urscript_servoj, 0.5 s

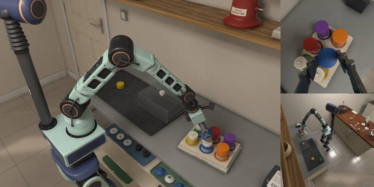R joints 56 36 18 104 -24 17 14, 493 -395 966, 35 -24 -90, -58 -81 -1, 57. Torso joints 411. Base. Camera -310 -869 1865, 52 62 -59, 75 -66 -5
servoj([0.9768, 0.6335, 0.3177, 1.8188, -0.4267, 0.2931, 0.2454])
rq_move(150)
set_torso([0.411])
set_base([0.000, 0.000, 0.0000])

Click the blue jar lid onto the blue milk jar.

servoj([0.9556, 0.6484, 0.2915, 1.8165, -0.4345, 0.2693, 0.2592])
rq_move(167)
set_base([0.000, 0.000, -0.0001])
